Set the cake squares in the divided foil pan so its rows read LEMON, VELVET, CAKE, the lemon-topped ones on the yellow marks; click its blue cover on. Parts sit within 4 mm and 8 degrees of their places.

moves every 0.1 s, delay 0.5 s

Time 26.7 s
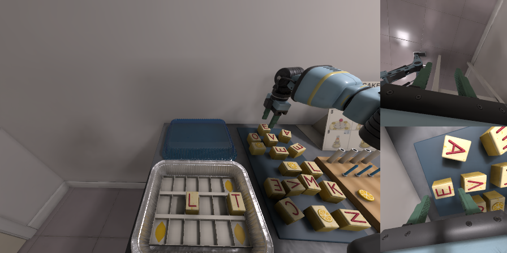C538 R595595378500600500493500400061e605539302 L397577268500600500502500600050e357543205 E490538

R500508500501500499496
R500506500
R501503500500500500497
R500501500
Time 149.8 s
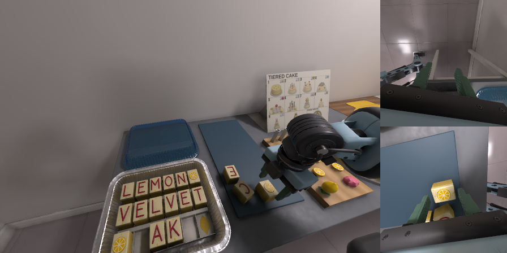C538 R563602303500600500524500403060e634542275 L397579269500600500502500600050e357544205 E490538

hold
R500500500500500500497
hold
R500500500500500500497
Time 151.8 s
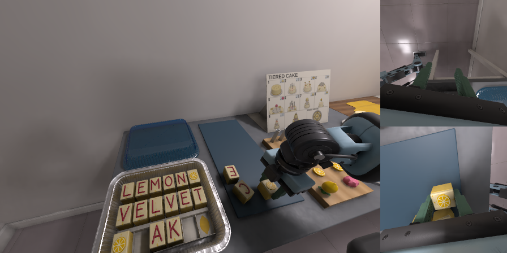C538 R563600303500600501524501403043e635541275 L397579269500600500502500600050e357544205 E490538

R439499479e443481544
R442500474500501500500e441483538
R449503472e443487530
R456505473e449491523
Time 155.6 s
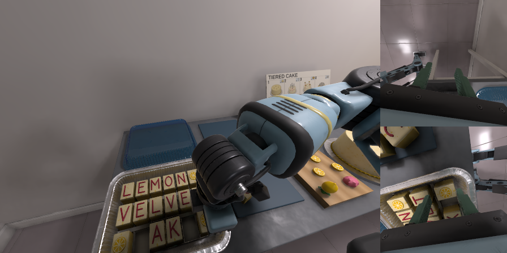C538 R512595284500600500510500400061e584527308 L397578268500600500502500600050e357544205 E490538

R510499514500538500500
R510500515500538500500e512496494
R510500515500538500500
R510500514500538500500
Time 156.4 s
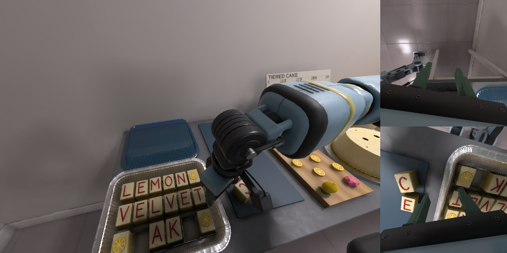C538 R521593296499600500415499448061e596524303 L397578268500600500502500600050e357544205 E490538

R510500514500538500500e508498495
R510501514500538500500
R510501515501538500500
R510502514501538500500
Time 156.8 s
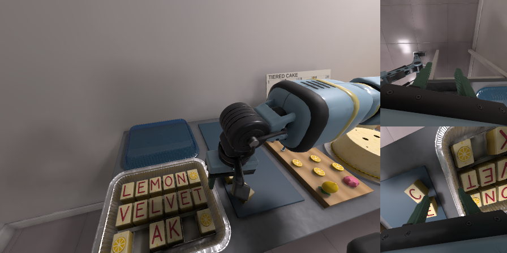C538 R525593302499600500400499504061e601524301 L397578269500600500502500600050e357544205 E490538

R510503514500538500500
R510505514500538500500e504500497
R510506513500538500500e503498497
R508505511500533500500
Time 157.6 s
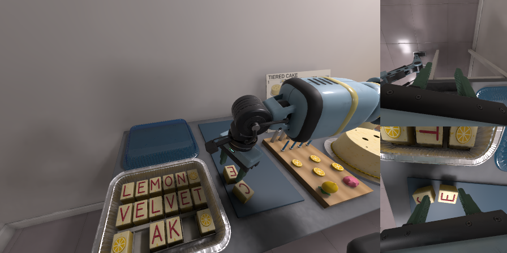C538 R534595315500600500463500593061e607524298 L397579269500600500502500600050e357544205 E490538

hold
R499507499500499500497
R498514499500499500496
R499517500
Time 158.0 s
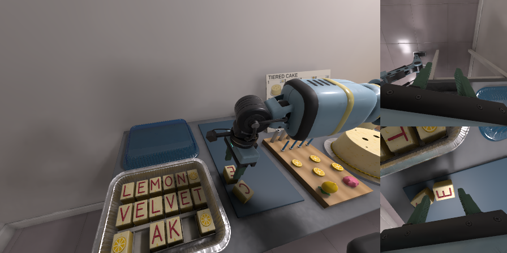C538 R536597317500600500486500599061e608525297 L397579269500600500502500600050e357544205 E490538

R500516500500500500497
R500514500
R499511500
R500508500
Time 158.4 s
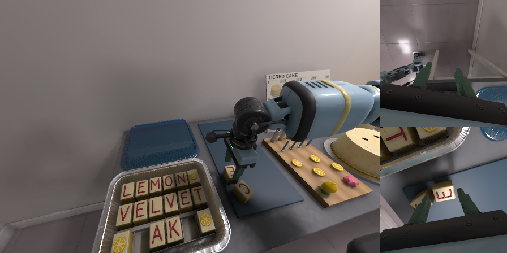C538 R536600317500600500485500599057e608526298 L397579269500600500502500600050e357544205 E490538

R500505500
hold
hold
R500500500500500500497
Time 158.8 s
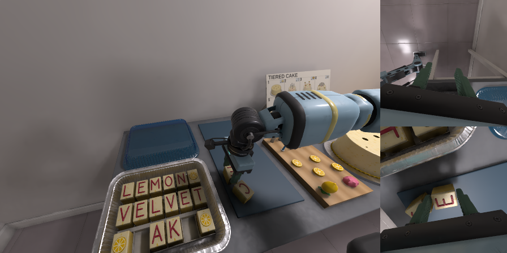C538 R535606317500600500485500599054e607529299 L397579269500600500502500600050e357544205 E490538

R500500500500500500496
hold
R500500500500500500497
hold
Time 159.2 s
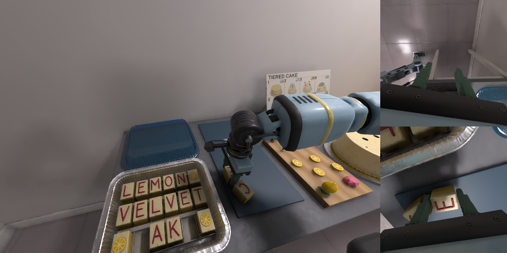C538 R535607317500600500485500599054e607530300 L397579269500600500502500600050e357544205 E490538

hold
hold
R500500500500500500497
R500500500500500500496
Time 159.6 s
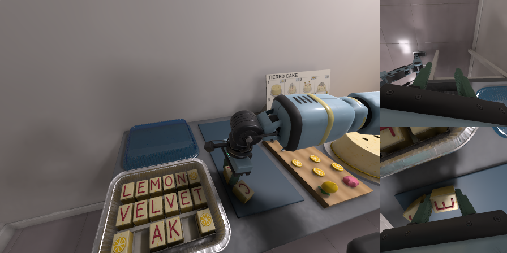C538 R535607317500600500485500599048e607530300 L397579269500600500502500600050e357544205 E490538

hold
hold
R500493500
R501484500
R501475500e502487495
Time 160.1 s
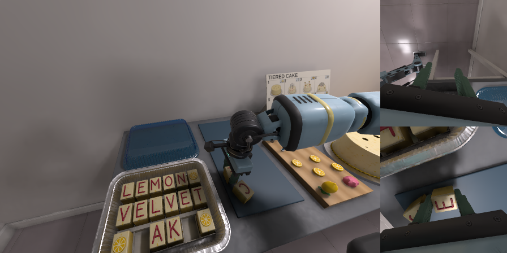C538 R535607317500600500485500599045e607530300 L397579269500600500502500600050e357544205 E490538

R500471500500499500500e502483494
R498473498500494500500
R495478495500487500500
R492483491500475500500
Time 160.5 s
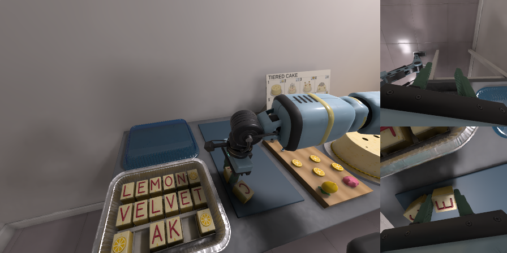C538 R535605317500600500485500599044e607528299 L397579269500600500502500600050e357544205 E490538

R489488488500466500500
R487492485500462499500
R485495484500461499500e490495505
R485497484500461500500
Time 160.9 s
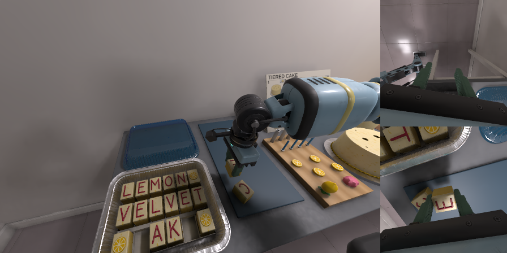C538 R535593317500600500479500598044e608523297 L397579269500600500502500600050e357544205 E490538

R485498484500462500500
R486500484500462500500
R485500484500461500500
R485500484499461500500e486498506
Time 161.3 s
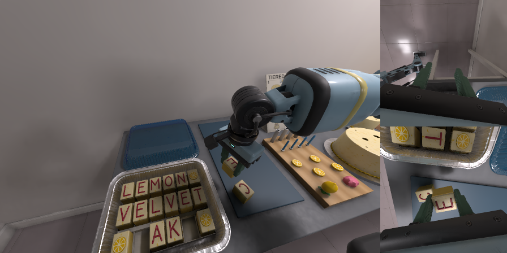C538 R530588311500600500434500575044e604521299 L397579269500600500502500600050e357544205 E490538

R485500484499461500500
R486500484500461500500
R486500484500462500500
R485500484500462500500
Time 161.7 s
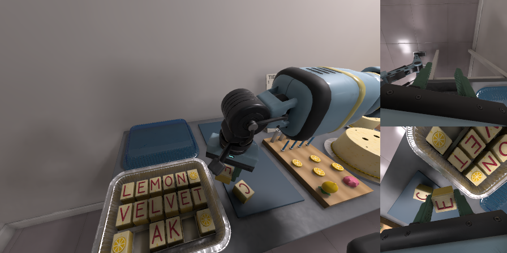C538 R524588304500600501404500527044e599522302 L397578269500600500502500600050e357544205 E490538

R485501484500461500500e482500506
R485502484500461500500
R485502484500461500500
R486503484500461500500
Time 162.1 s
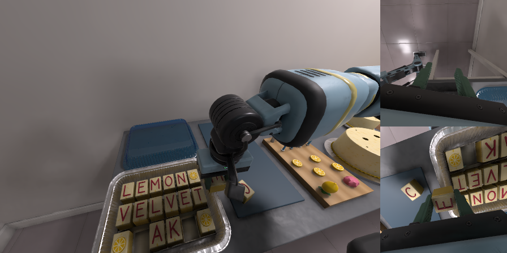C538 R517588297500600500405500468044e592522305 L397578269500600500502500600050e357544205 E490538

R486505484500462500500
R486508485499462500500e480505505
R487510486499462500500
R490509489500467500500
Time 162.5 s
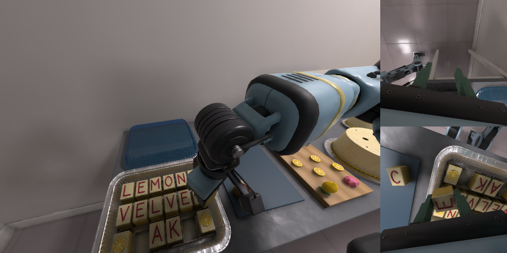C538 R511588290500600500438500421044e584523307 L397578269500600500502500600050e357544205 E490538

R493508491500475500500
R496504495500486500500
hold
hold
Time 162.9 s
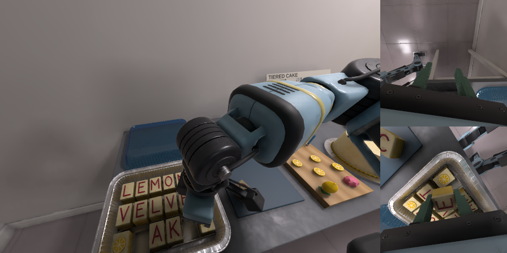C538 R504591283500600500492500400044e575526310 L397578269500600500502500600050e357544205 E490538

hold
R500507501
R500515501
R500519500
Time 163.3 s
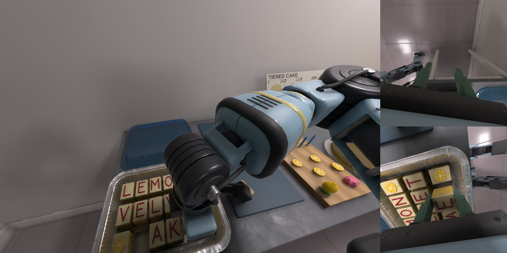C538 R502594280500600500523500403044e571528311 L397578269500600500502500600050e357544205 E490538

R500518500
R500516500
R500514500500501501500
R500512500
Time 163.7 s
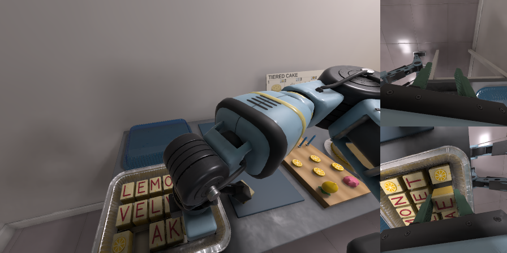C538 R502596280500600500523500403044e571530311 L397578269500600500502500600050e357544205 E490538

R500509500
R500506500
R500504500501500500511e498498500
hold
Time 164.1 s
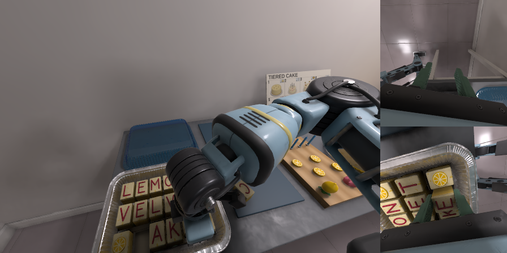C538 R502603280500600500522500403044e571535312 L397578269500600500502500600050e357544205 E490538

R500501500
hold
hold
hold
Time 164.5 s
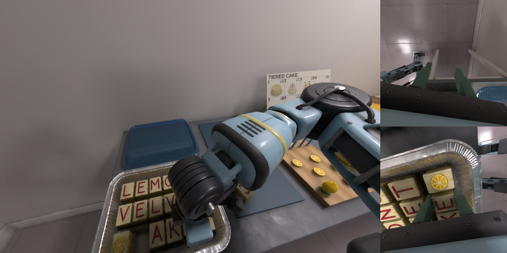C538 R502607280500600500522500402046e570536312 L397578269500600500502500600050e357544205 E490538

R500492500
R500484500
R501478500
R503475501500501500500
R507479504500507500500
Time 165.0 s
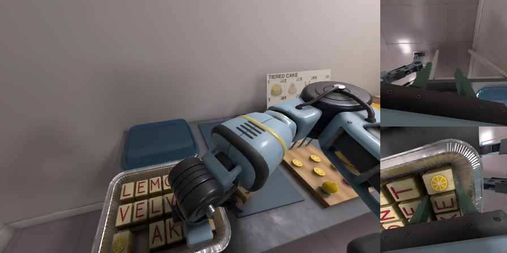C538 R502607280500600500522500402055e570536312 L397578269500600500502500600050e357544205 E490538

R512485507499515500506
R516490509499525500500e519490494
R517493509500533500500
R518496509500537500500
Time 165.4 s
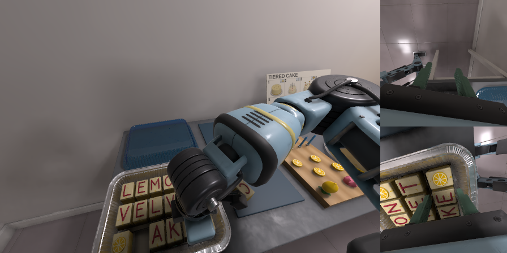C538 R502598281499600500521501402055e572531311 L397578269500600500502500600050e357544205 E490538

R518498510500537499500
R519499510500537499500
R519500510500537500500e522496492
R518500510500537500500
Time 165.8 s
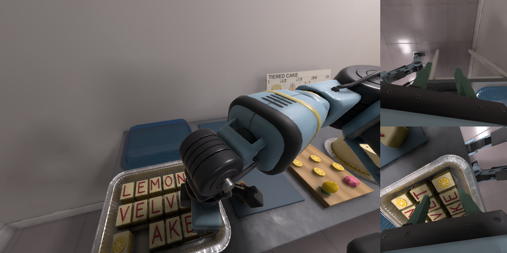C538 R508593284499600500486500401061e580527309 L397578269500600500502500600050e357544205 E490538

R518499510500536500500
R518500510500536500500
R518500510500537500500
R518500510500537500500e520499490
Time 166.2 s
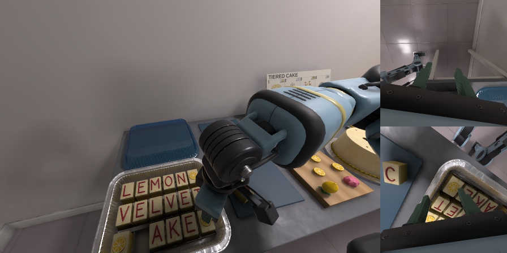C538 R517593288500600500436500424061e591526306 L397578269500600500502500600050e357544205 E490538

R519500510500537500500e520496488
R518501509500537500500
R518501509500536500500
R518502510501536500500
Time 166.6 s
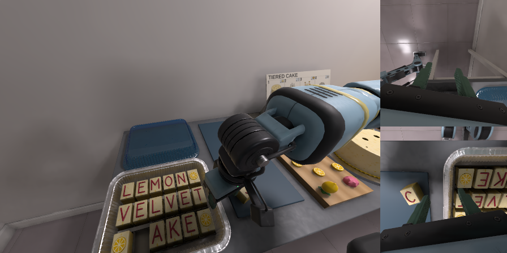C538 R524593293500600500405500469061e600527303 L397579269500600500502500600050e357544205 E490538

R518503510500537500500
R518504509500537500500e516502489
R517505509500536500500e515500489
R514506508500530500500
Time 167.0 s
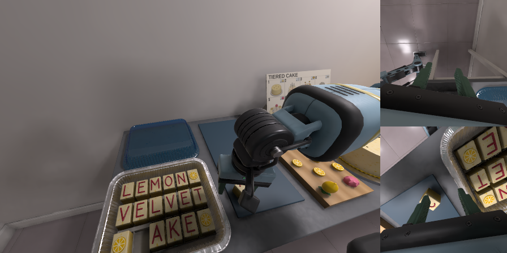C538 R532593297499600500403499524061e609526298 L397578268500600500502500600050e357544205 E490538

R510505506500523500500
R505503503500513500500
R502501501
hold
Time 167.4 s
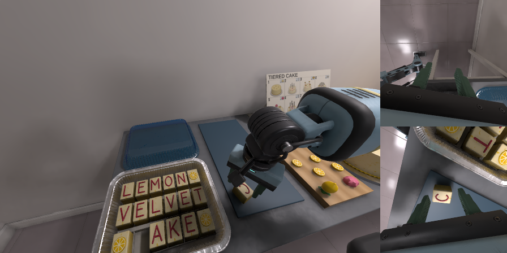C538 R540595301499600500430499571061e616528293 L397579269500600500502500600050e357544205 E490538

hold
R500507500500500500500
R500514500500501499500
R500517500
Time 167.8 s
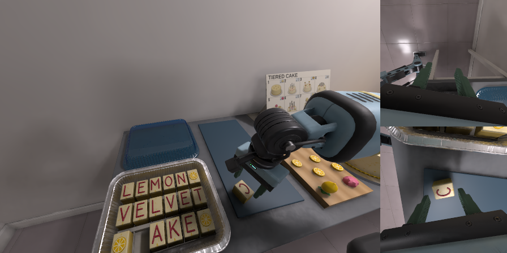C538 R543597302499600500447500585061e618529291 L397579269500600500502500600050e357544205 E490538

R500516500
R500513500
R500510500500500500497
R500508500
R500505500500500500497
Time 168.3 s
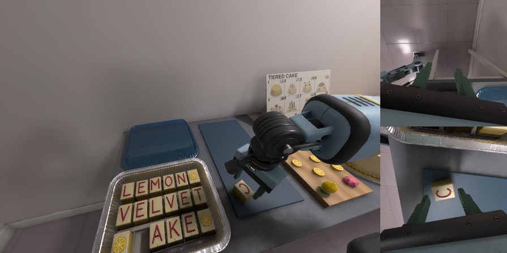C538 R543600302500600500448500585061e618531292 L397579269500600500502500600050e357544205 E490538

R500502500
hold
R500500500500500500497
hold
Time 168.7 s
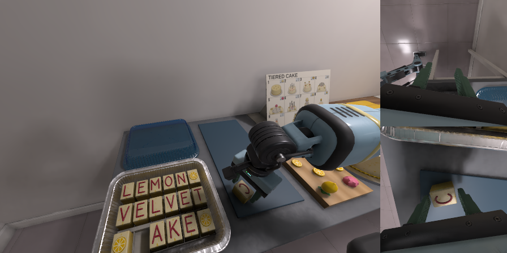C538 R543606302500600500448500585058e617534293 L397579269500600500502500600050e357544205 E490538

R500500500500500500497
hold
hold
R500500500500500500497
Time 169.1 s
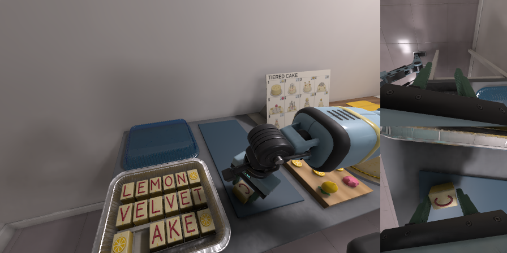C538 R543607303500600500448500585052e617534293 L397579269500600500502500600050e357544205 E490538

hold
hold
hold
R500501500500500500497
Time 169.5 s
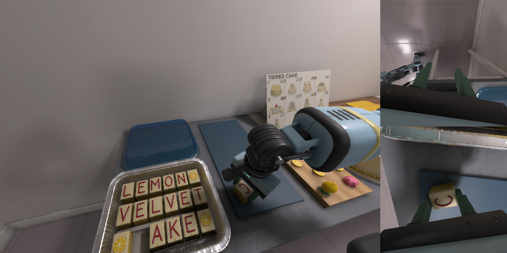C538 R543607303500600500448500585049e617534293 L397579269500600500502500600050e357544205 E490538

R500500500500500501496
R500494499
R500485499500500500500
R500475500e500484496
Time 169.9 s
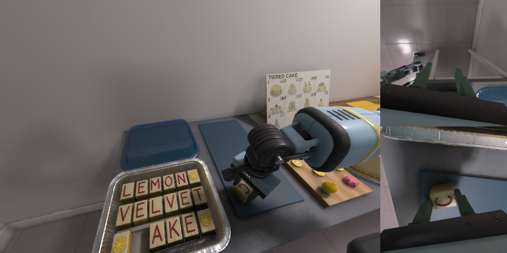C538 R543607303500600500448500585046e617534293 L397579269500600500502500600050e357544205 E490538

R498468500500499500500e499483496
R491468496500493500500e495484500
R482472493500485500500e485484507
R473481490500475499500e475486515
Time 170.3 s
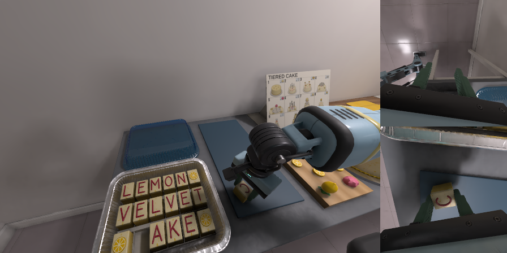C538 R543604302500600500448500585043e618533292 L397579269500600500502500600050e357544205 E490538

R467490487500467500500e468488518
R464497485499463500500
R464499485500462500500
R464500486500463500500
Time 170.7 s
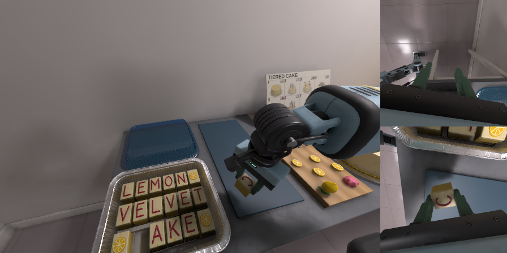C538 R539590301500600500439500579043e615525293 L397578269500600500502500600050e357544205 E490538

R464500486500463500500
R464500486500463500500e460500514
R464501485500463500500e459498511
R464500485499463501500e459499508
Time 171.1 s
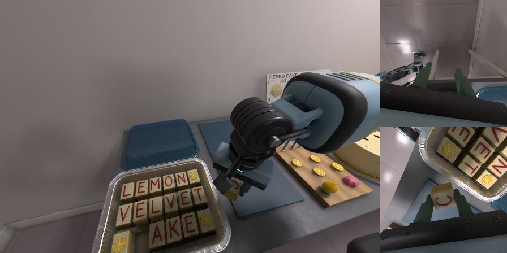C538 R524588295500600500407500537043e600522301 L397578269500600500502500600050e357544205 E490538

R464500486499463500500e459502507
R464500486500463500500
R464500485500463500500
R464500485500462501500
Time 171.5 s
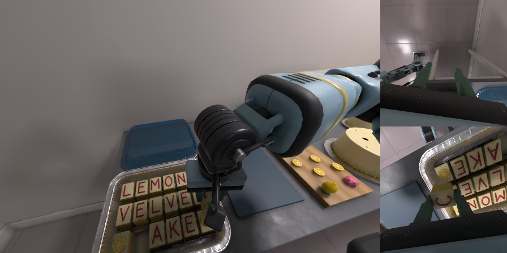C538 R508588289500600500402501482043e582521307 L397578269500600500502500600050e357544205 E490538

R464501486500462501500
R465503486500463500500
R465505486500463500500
R469508488500463500500
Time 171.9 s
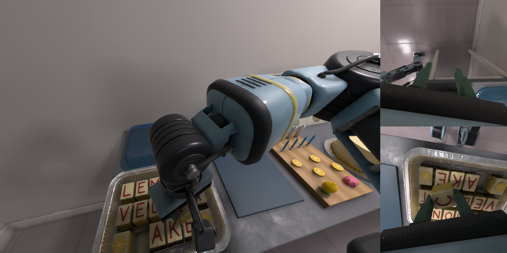C538 R493588282501600500426500432043e563523310 L397579269500600500502500600050e357544205 E490538

R475511490500464500500e474509495
R483510493500470501500
R489508496500478501500
R495505498500488500500
